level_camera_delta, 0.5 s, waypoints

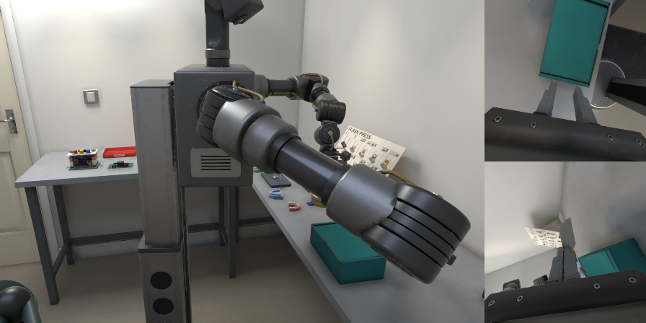R 431 461 782, 37 35 86, -15 94 -32, 0. L 298 464 1015, 7 94 -33, -98 0 -20, 30. Base. Camera 624, 0 32 95, 100 0 0

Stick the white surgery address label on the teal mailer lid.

R399504575501430499500 L500500500 B500500500
